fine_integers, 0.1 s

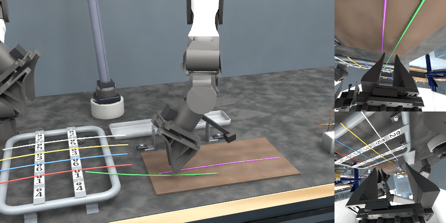R 198 -241 993, 16 61 -78, -94 34 7, 75. L 435 42 887, -8 -56 -82, 99 -13 -1, 27. Camera 1214 -282 1377, -86 34 -39, 37 93 -2
19823,-24118,99333,-14490,21104,5954,7500,43456,4207,88711,20079,17754,-6338,2737

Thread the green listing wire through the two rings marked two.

19821,-24134,99329,-14500,21118,5950,7500,43690,4076,88176,20429,17434,-6382,2736
